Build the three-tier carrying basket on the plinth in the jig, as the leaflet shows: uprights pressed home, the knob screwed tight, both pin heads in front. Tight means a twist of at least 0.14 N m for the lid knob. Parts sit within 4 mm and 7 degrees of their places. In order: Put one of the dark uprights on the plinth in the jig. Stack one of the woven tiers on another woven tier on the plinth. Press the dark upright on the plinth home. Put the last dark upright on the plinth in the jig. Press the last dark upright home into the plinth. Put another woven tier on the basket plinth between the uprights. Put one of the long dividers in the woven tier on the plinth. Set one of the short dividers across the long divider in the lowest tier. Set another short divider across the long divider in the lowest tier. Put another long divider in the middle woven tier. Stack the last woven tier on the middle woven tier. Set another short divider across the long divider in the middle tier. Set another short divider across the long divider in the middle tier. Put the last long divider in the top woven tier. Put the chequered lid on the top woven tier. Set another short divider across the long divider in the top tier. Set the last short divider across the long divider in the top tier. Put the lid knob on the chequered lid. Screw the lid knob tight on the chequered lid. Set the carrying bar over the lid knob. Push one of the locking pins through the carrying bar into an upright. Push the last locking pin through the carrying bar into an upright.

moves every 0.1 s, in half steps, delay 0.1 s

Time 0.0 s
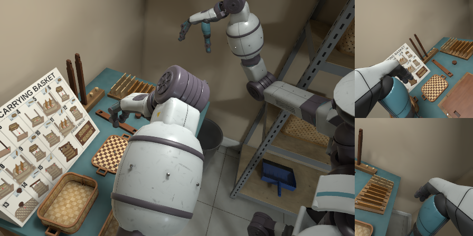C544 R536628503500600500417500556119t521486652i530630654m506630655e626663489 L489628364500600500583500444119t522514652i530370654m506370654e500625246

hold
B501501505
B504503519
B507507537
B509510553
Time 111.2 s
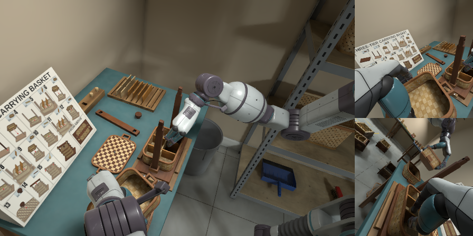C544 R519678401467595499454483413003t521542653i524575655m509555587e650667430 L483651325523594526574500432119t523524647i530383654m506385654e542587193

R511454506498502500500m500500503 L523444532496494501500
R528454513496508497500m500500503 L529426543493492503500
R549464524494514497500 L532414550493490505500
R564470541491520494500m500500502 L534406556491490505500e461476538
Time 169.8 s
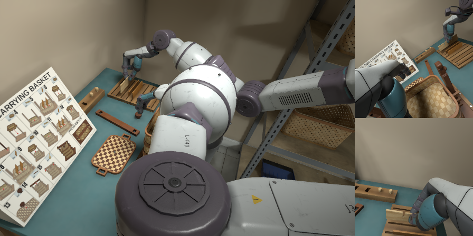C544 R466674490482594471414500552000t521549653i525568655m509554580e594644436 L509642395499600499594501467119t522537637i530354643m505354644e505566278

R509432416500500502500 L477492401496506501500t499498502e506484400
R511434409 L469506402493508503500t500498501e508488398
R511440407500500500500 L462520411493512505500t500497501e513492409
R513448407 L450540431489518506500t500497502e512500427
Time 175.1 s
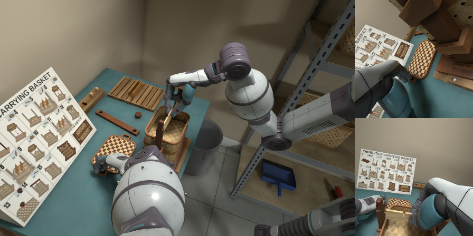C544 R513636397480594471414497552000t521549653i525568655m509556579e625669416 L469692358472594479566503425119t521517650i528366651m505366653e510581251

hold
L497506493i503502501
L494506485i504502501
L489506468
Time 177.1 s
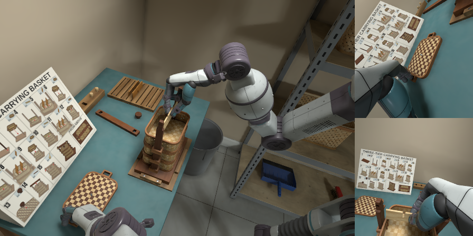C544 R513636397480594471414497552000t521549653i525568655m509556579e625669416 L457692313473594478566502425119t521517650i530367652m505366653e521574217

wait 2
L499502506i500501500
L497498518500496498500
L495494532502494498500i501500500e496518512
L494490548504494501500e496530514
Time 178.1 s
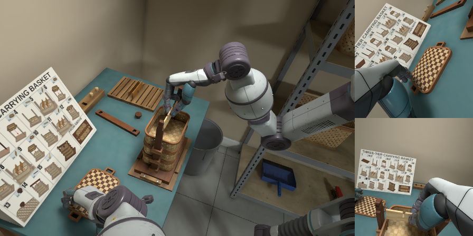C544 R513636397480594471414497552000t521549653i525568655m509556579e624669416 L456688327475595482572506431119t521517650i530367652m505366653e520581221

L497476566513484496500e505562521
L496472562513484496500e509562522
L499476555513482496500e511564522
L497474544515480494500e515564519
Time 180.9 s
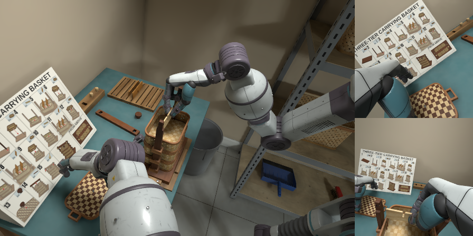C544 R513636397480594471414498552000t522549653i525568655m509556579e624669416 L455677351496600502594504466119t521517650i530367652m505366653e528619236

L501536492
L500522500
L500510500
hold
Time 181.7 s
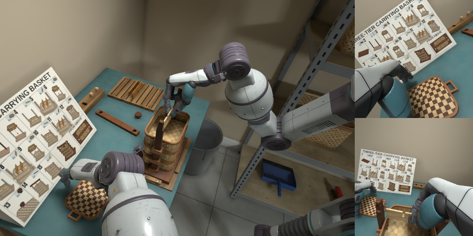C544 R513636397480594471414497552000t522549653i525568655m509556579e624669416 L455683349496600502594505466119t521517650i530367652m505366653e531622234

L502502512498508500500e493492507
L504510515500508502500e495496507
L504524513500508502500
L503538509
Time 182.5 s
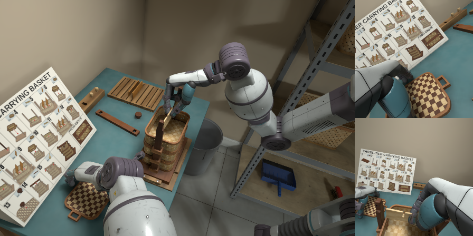C544 R513636397480594471414498552000t522549653i525568655m509556579e624669416 L455693353495600501591505460119t521517650i530367652m505366653e531624237

hold
hold
hold
Li500504502m500512502
Rt501509497
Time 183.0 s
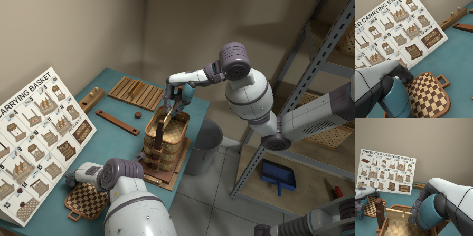C544 R513636397480594471414497552000t522549653i525568655m509556579e624669416 L456693353495600501591505460119t521517650i530367652m505367653e531625237

Li500503501m500512501
Li500499500m500512501
Li500499499m501512500
Lm501512500
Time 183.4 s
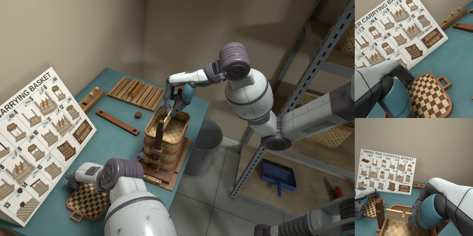C544 R513636397480594471414498552000t522549653i525568655m509556579e624669416 L456693353495600501591505460119t522518650i530370653m505379655e531625237

Li500501500m501512500
Li500505501
Lm501512500
Li500505501
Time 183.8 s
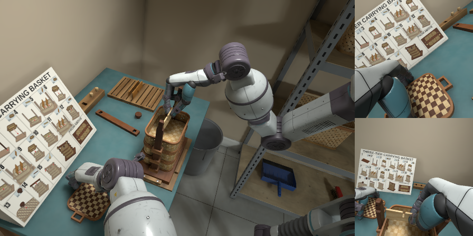C544 R513636397480594471414497552000t522549653i525568655m509556579e624669416 L456693353495600501591505460119t523520649i530373654m506382655e531625237

hold
hold
L500490500
L500476500
L505460495502502498500
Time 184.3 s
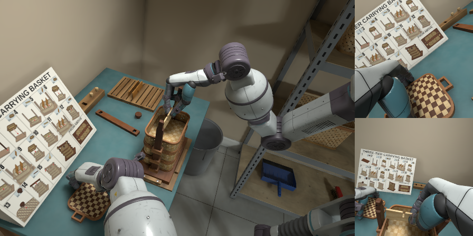C544 R513636397480594471414498552000t522549653i525568655m509556579e624669416 L456692353495600501591505460119t523521649i530377654m506383655e531625237

L512448490505504497500e495472471
L522432475509506493500
L534422465511508492500
L544418456514510488500
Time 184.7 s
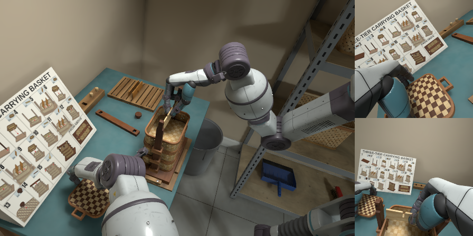C544 R513636397480594471414498552000t522549653i525568655m509556579e624669416 L459680349498600506590504457119t523521649i530377654m507383655e531620231

L546416453516514486500
L546412451521514485500e522444412
L546414451521516483500
L547412449523516483500
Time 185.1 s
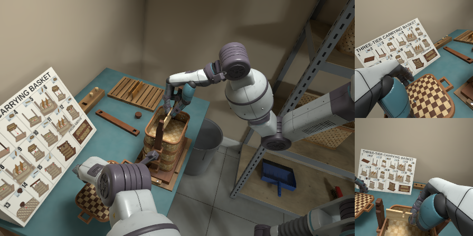C544 R513636397480594471414498552000t522549653i525568655m509556579e624669416 L470662340507598518586503449119t523521649i530377654m507383655e535610214

L544414450523518481500
L542420454523518481500
L537428459523516483500
L529442468518514487500
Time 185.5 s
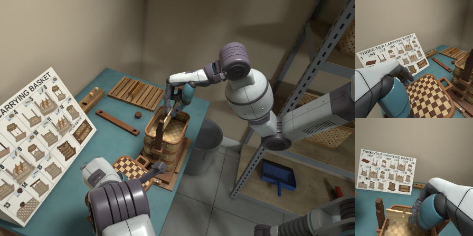C544 R513636397480594471414497552000t522549653i525568655m509556579e624669416 L479644331521592532579503439119t523521649i530377654m507383655e542600198

L522454475514510488500
L515468482509506491500
L508480489507504493500
L505490497
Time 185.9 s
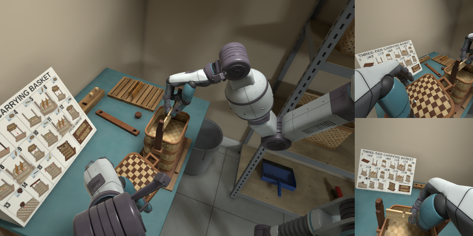C544 R513636397480594471414498552000t522549653i525568655m509556579e624669416 L484636326529588538576504435119t523521649i530377654m507383655e547595190

hold
hold
hold
R500506500500496502500
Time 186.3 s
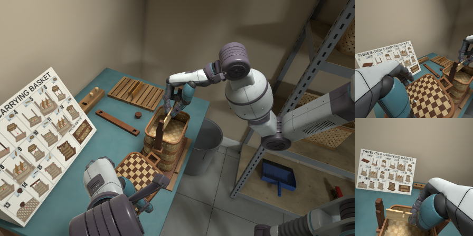C544 R513636397480594471414498552000t522549653i525568655m509556579e624669416 L485635326530587539575504434119t523521649i530377654m507383655e548594190

R500510500502494502500
R502514502
R500514502500498502500
R500514500
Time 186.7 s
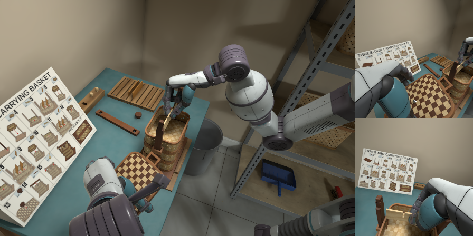C544 R513638397480594471413496549000t522549653i525568655m509556579e627669417 L485635326530587539575504434119t523521649i530377654m507383655e548594190

R500514500
R500512500
R500512500
R500512500
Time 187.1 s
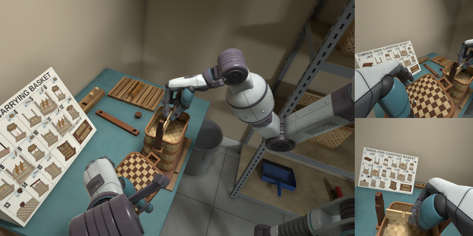C544 R513641397479593471413496549000t522549653i525568655m509556579e629670416 L485635326530587539575504434119t523521649i530377654m507383655e548594190

R500512500
R500510500
R500508500
R500506500
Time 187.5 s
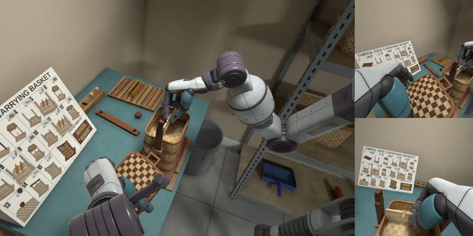C544 R513643397479593471413496549000t522549653i525568655m509556579e631671416 L485635326530587539575504434119t523521649i530377654m507383655e548594190

hold
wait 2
R502508500
R502516500502500500500
R500522500
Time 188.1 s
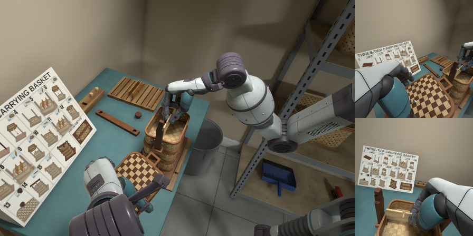C544 R513644397479593471413496549000t522549653i525568655m509556579e632671416 L485635326530587539575504434119t523521649i530377654m507383655e548594190

R500524500500500502500
R500524500
R500522500
R500516498
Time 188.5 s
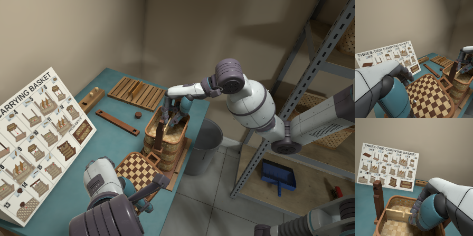C544 R513650397479593471413495549000t522549653i525568655m509556579e636672415 L485635326530587539575504434119t523521649i530377654m507383655e548594190

R500510500
hold
R500502500
hold
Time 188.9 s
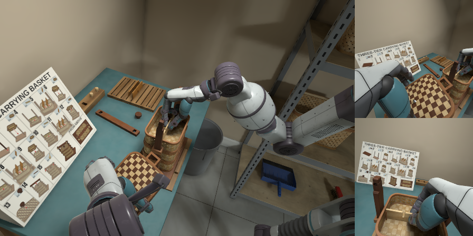C544 R513652397479593471413495549000t522549653i525568655m509556579e638673414 L485635326530587539575504434119t523521649i530377654m507383655e548594190

hold
Rt501504499i501496499
Rt500499500i500499500
Ri500501500
Rt500499500
Ri500501500
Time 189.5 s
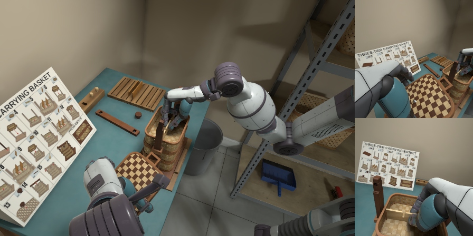C544 R513652397479593471413495549000t521548653i525569655m509556579e638673414 L485635326530587539575504434119t523521649i530377654m507383655e548594190

Rt500499500i500501500
Rt500495500i499505500m500500501
Rt500494500m500500502
Rt500496500m500499509
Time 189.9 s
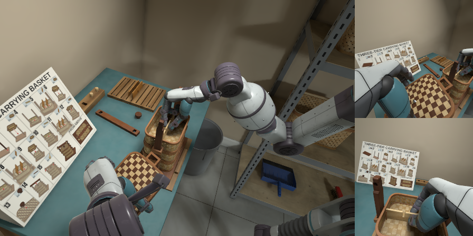C544 R513652397479593471413495549000t521546653i524571655m509556579e638673414 L485635326530587539575504434119t523521649i530377654m507383655e548594190

Ri500501500m500499506
R500494500m500499508
R500484500m500500507
R498470502
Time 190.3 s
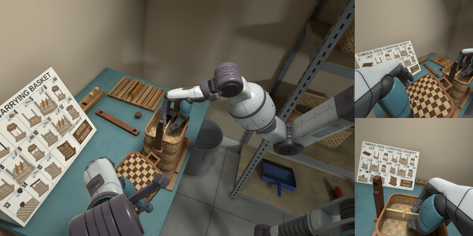C544 R513652397479593471413495549002t521542653i524575655m509554586e638673414 L485635326530587539575504434119t523521649i530377654m507383655e548594190

R497456504
R488458514504500499500
R471470532509500497500
R453482551511502496500
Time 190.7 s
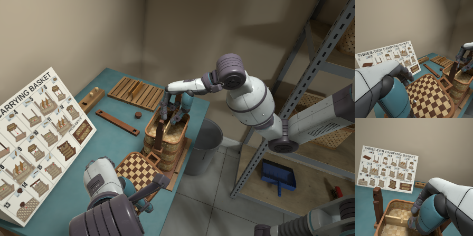C544 R512644398479594472413495549002t521542653i524575655m509554593e632671416 L485635326530587539575504434119t523521649i530377654m507383655e548594190

R441488567515502494500
R435494577517502495500
R434500583519502495500
R440506585521502493500
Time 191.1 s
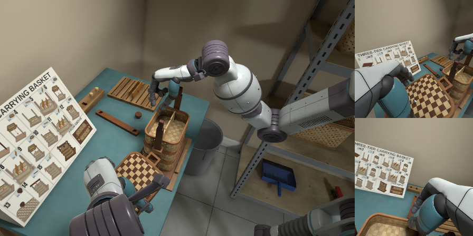C544 R500641412482597482413493549002t521542653i524575655m509554593e620664424 L485635326530587539575504434119t523521649i530377654m507383655e548594190

R445514590525502494500
R457526592525502494500
R471542593525502494500
R481550592523502496500e520482542
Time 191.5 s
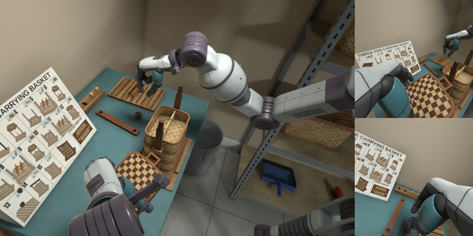C544 R489645431488599499413490549002t521542653i524575655m509554593e613657434 L485635326530587539575504434119t523521649i530377654m507383655e548594190

R487554593521502495500
R485554591519502495500
R481554590519502497500
R479554592519500497500
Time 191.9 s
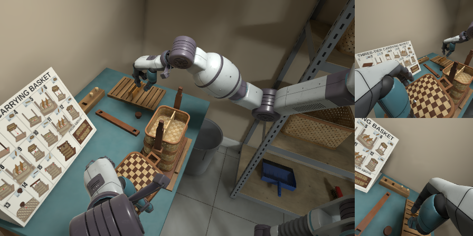C544 R485655451492599514413487548002t521542653i524575655m509554593e616653441 L485635326530587539575504434119t523521649i530377654m507383655e548594190

R477556592517500497500
R478554588517502497500
R479550580514502498500
R482546564512500498500
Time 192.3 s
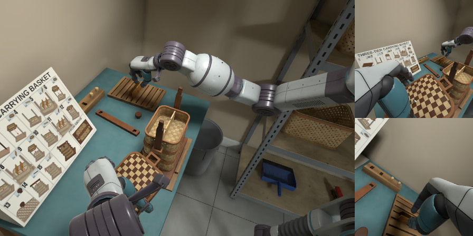C544 R480665469495597524413484547002t521542653i524575655m509554593e615650445 L485635326530587539575504434119t523521649i530377654m507383655e548594190

R489546543508500499500
R494540523506500501500
R497530508
R500518502
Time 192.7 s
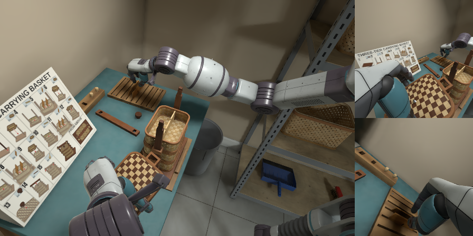C544 R477675481498595531413482546002t521542653i524575655m509554593e614649446 L485635326530587539575504434119t523521649i530377654m507383655e548594190

hold
hold
hold
hold
hold
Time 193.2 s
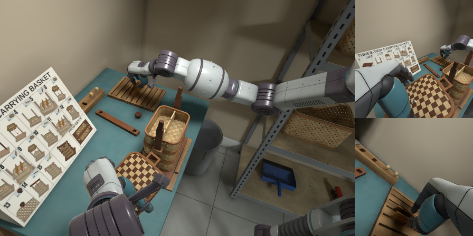C544 R477678482497595532413481546002t521542653i524575655m509554593e615650445 L485635326530587539575504434119t523521649i530377654m507383655e548594190

Re492514476
Re487528455
Re484530447
Re485524453
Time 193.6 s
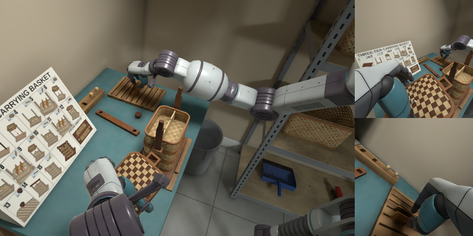C544 R477678482497595532413482546002t521542653i524575655m509554593e614652441 L485635326530587539575503434119t523521649i530377654m507383655e548594190

hold
hold
hold
L500498500
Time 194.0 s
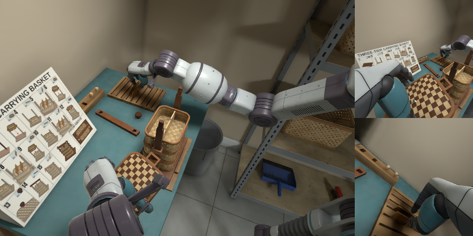C544 R477678482497595532413481546002t521542653i524575655m509554593e612655435 L485635326530587539575504434119t523521649i530377654m507383655e548594190

hold
hold
R500506498
R500516500500500498500
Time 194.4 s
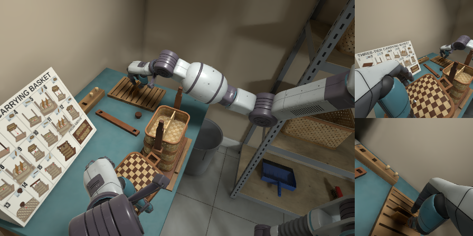C544 R477678482497595532413481546002t521542653i524575655m509554593e612655435 L485635326530587539575504434119t523521649i530377654m507383655e548594190

R500528500
R500536502500498498500
R498534500
R496522501
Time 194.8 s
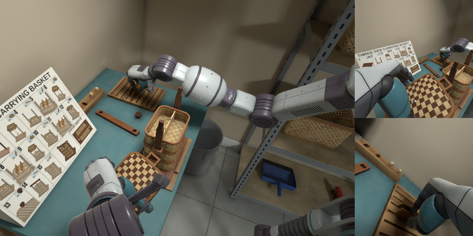C544 R477684482498595532413483545002t521542653i524575655m509554593e612656434 L485635326530587539575503434119t523521649i530377654m507383655e548594190

R496512501
hold
hold
hold
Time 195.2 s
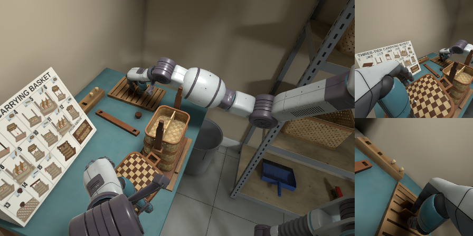C544 R476686482498595532413483545002t521542653i524575655m509554593e612656434 L485635326530587539575504434119t523521649i530377654m507383655e548594190

Ri500499500
Rt500504500i500496500
Rt500505500i501495500
Rt500505500i501494500
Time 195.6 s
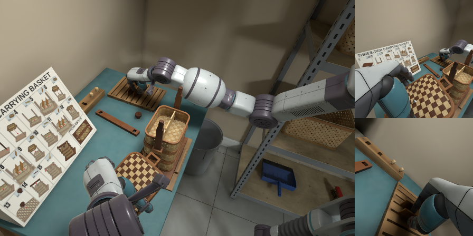C544 R476686482498595532413482545000t521544653i524572655m509554593e612656434 L485635326530587539575504434119t523521649i530377654m507383655e548594190

Rt500505500i501494500
Rt500504500i500495500
Rt500502499i500497499
Rt501505498i501494497m500500498
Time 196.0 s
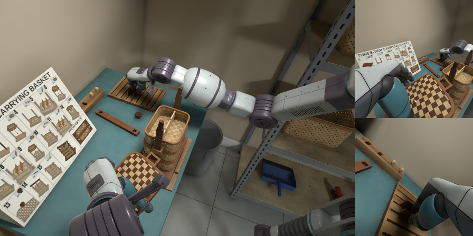C544 R476686482498595532413482545000t521547654i524569656m509554593e612656434 L485635326530587539575504434119t523521649i530377654m507383655e548594190

Rt501509497i501491496m500499496
R500494500t501511496i501494497
R500484500i501495497m500500496
R500468498m500500496
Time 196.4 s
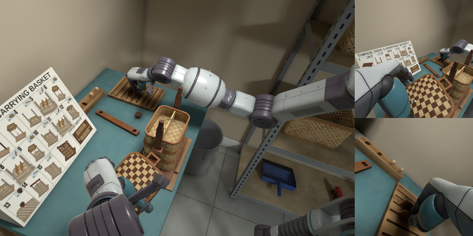C544 R476686482498595532413482545000t521546653i525565655m509554589e612656434 L485635326530587539575503434119t523521649i530377654m507383655e548594190

R500454498m500500496
R502446488498494500500t502508498i502492497m500500496
R504444472498486500500
R509440457500476500500i501491497m500500496
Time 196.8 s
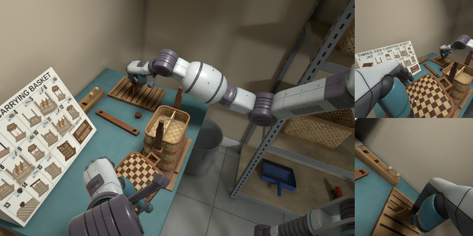C544 R476676480497595532411482543000t521549652i525568655m509554584e611655435 L485635326530587539575504434119t523521649i530377654m507383655e548594190

R511434445500470498500
R509428435500466498500
R507426430500464500500m500501498
R503428430498462500500
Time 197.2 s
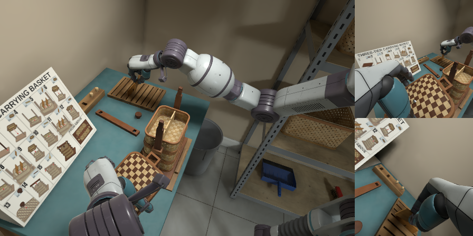C544 R478661468490594532404482522000t521549653i525568655m509554580e615654440 L485635326530587539575504434119t523521649i530377654m507383655e548594190

R497428429498462498500
R495432428498462498500
R498440425498462498500
R508452422498462498500
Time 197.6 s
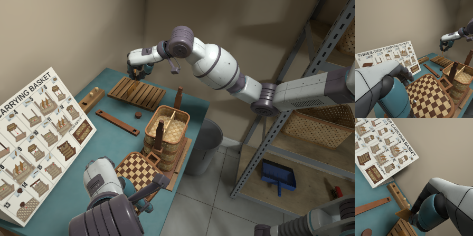C544 R478647453482594528402483495000t521549653i525568655m509555579e614650445 L485635326530587539575504434119t523521649i530377654m507383655e548594190

R523462423498462500500
R535472421498462500500
R543478420498462498500
R549480421498462498500
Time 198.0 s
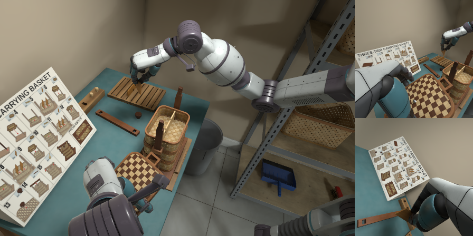C544 R483639435476594523407484468000t521549653i525568655m509555579e616648448 L485635326530587539575503434119t523521649i530377654m507383655e548594190

R551484421496462497500
R554486419496462497500
R553484421498462498500e515502505
R553486421498462498500
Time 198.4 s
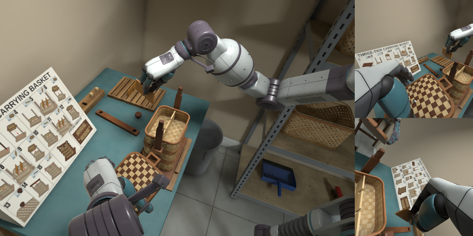C544 R494635418471595515419484444000t521549653i525568655m509555579e620647451 L485635326530587539575504434119t523521649i530377654m507383655e548594190

R555488420498462498500
R555490422498462498500
R553492425498464498500
R547494433498468498500
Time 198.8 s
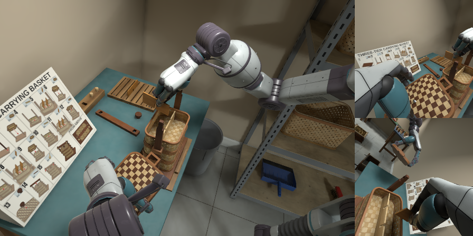C544 R504633404469595508435485426000t521549653i525568655m509555579e623647452 L485635326530587539575504434119t523521649i530377654m507383655e548594190

R542496442498472498500
R532504454498478498500e501508494
R523514469498484498500
R513520482498490498500
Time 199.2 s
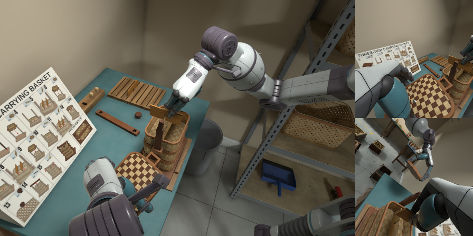C544 R514633390468595501452485414000t521549653i525568655m509555579e624647452 L485635326530587539575504434119t523521649i530377654m507383655e548594190

R505518493
R500514498
hold
hold
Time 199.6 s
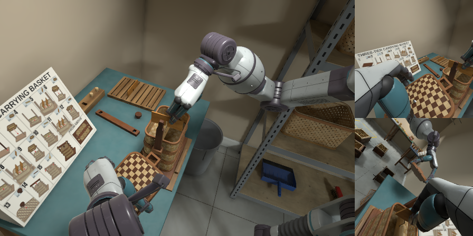C544 R515636389469595500454485412000t521549653i525568655m509555579e626649451 L485635326530587539575504434119t523521649i530377654m507383655e548594190

R500502500
R502508500506500503500
R502512500509500506500
R502512500
R500514500
